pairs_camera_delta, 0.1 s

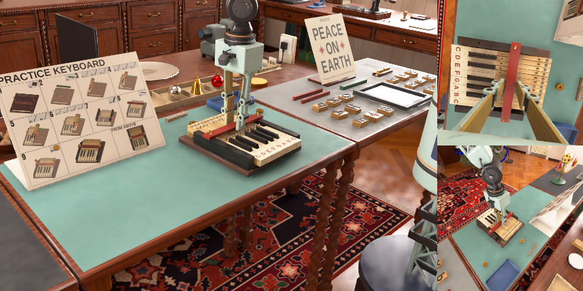R 51 -81 1344, -4 89 45, -71 -34 62, 36. Base. Camera 624, 3 -89 -45

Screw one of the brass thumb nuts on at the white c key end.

position x=-1 y=-10 z=-4 rotation rx=+0.0 ry=-0.4 rz=-0.2 grip=+6 | base forward=+0 left=+0 turn_left=+0.0
